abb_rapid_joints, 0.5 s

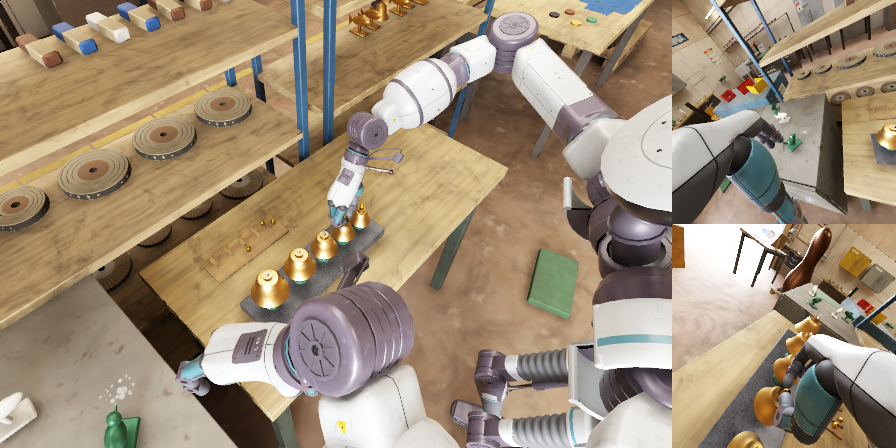R joints 133 56 -119 112 -67 39 147, 650 -159 128, 0 0 -100, 27 96 0, 2, tips 24 41 133, 27 71 136, 8 56 80. L joints 107 75 -44 123 75 -102 54, 593 399 437, 0 -1 -100, -97 -24 0, 119, tips 21 14 152, 30 -130 154, 6 -130 154. Torso joints 439. Base. Camera 445 544 992, 20 -61 -77, -94 -34 3
T_ROB_R: MoveAbsJ [132.6,56.3,-118.6,111.8,-67.1,39.0,146.7], vmax, fine, tool0;
T_ROB_R: g_MoveTo 1.6;
T_ROB_R: Set_thumb [23.8,41.4,132.6];
T_ROB_R: Set_index [27.2,71.1,135.9];
T_ROB_R: Set_middle [8.4,55.5,79.6];
T_ROB_L: MoveAbsJ [107.0,74.9,-44.0,123.1,75.1,-101.8,53.7], vmax, fine, tool0;
T_ROB_L: g_MoveTo 119.0;
T_ROB_L: Set_thumb [21.5,13.7,151.9];
T_ROB_L: Set_index [29.9,-129.6,153.6];
T_ROB_L: Set_middle [5.8,-130.1,154.5];
Set_torso [438.8];
Set_base [0.0,0.0,0.0];

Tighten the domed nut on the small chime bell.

T_ROB_R: MoveAbsJ [123.5,49.0,-107.4,98.5,-49.8,67.1,99.1], vmax, fine, tool0;
T_ROB_R: g_MoveTo 12.5;
T_ROB_R: Set_thumb [23.7,35.2,133.6];
T_ROB_R: Set_index [25.1,81.7,135.0];
T_ROB_R: Set_middle [8.4,53.8,89.5];
T_ROB_L: MoveAbsJ [107.0,75.0,-44.0,123.1,75.2,-101.7,53.7], vmax, fine, tool0;
Set_base [0.0,-0.1,0.0];
